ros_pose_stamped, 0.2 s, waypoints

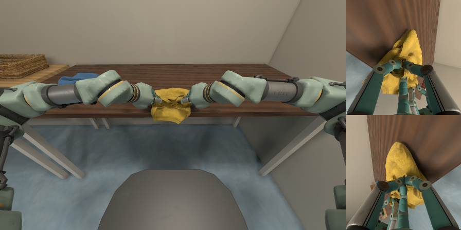R 551 -65 853, 72 37 -58, -67 17 -72, 1, tips 0 -3 146, 6 6 148, -12 7 144. L 551 75 853, 73 -36 -58, 67 17 72, 4, tips 0 8 147, 9 -6 147, -9 -5 146. Base. Head 0 40. Camera 110 0 1132, 76 0 -65, 0 -100 0
right_pose: {position: {x: 0.5511, y: -0.0648, z: 0.8535}, orientation: {x: -0.629, y: 0.628, z: -0.140, w: 0.436}}
right_gripper: {position: 0.0008}
right_thumb: {thumb_x: 0.0000, thumb_y: -0.0027, thumb_z: 0.1462}
right_index: {index_x: 0.0064, index_y: 0.0062, index_z: 0.1478}
right_middle: {middle_x: -0.0116, middle_y: 0.0071, middle_z: 0.1444}
left_pose: {position: {x: 0.5507, y: 0.0755, z: 0.8533}, orientation: {x: 0.627, y: 0.632, z: 0.143, w: 0.433}}
left_gripper: {position: 0.0036}
left_thumb: {thumb_x: 0.0000, thumb_y: 0.0079, thumb_z: 0.1468}
left_index: {index_x: 0.0085, index_y: -0.0061, index_z: 0.1467}
left_middle: {middle_x: -0.0095, middle_y: -0.0055, middle_z: 0.1462}
base: {forward: 0.0000, left: 0.0000, turn_left: 0.000}
head: {pan: 0.000, tilt: 0.699}

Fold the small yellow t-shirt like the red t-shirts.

right_pose: {position: {x: 0.5405, y: -0.0645, z: 0.8441}, orientation: {x: -0.631, y: 0.628, z: -0.134, w: 0.435}}
right_gripper: {position: 0.0440}
right_thumb: {thumb_x: 0.0000, thumb_y: 0.0281, thumb_z: 0.1218}
right_index: {index_x: -0.0319, index_y: -0.0181, index_z: 0.1072}
right_middle: {middle_x: 0.0221, middle_y: -0.0128, middle_z: 0.1146}
left_pose: {position: {x: 0.5402, y: 0.0749, z: 0.8430}, orientation: {x: 0.628, y: 0.631, z: 0.137, w: 0.433}}
left_gripper: {position: 0.0428}
left_thumb: {thumb_x: 0.0000, thumb_y: -0.0248, thumb_z: 0.1223}
left_index: {index_x: -0.0275, index_y: 0.0160, index_z: 0.1104}
left_middle: {middle_x: 0.0275, middle_y: 0.0162, middle_z: 0.1108}
